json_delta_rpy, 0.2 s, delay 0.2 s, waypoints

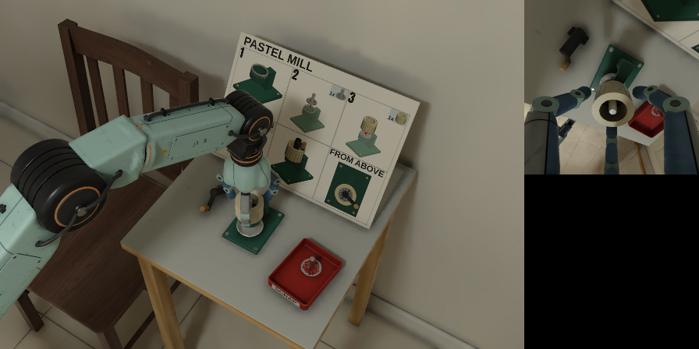R 607 -7 107, 0 -1 -100, 24 -97 1, 69, tips 0 -42 147, 37 21 146, -37 21 147. Base. Camera 136 -567 1128, 42 46 -79, 74 -67 0

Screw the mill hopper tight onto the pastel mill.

{"arm": {"position": {"x": 0.7, "y": 0.0, "z": -0.4}, "rotation": {"roll": 0.1, "pitch": 0.6, "yaw": 51.1}, "grip": 0.49, "thumb": {"thumb_x": 0.0, "thumb_y": 0.0, "thumb_z": 0.1}, "index": {"index_x": 0.0, "index_y": 0.1, "index_z": 0.0}, "middle": {"middle_x": 0.1, "middle_y": -0.1, "middle_z": 0.1}}, "base": {"forward": 0.7, "left": -0.2, "turn_left": 0.0}}
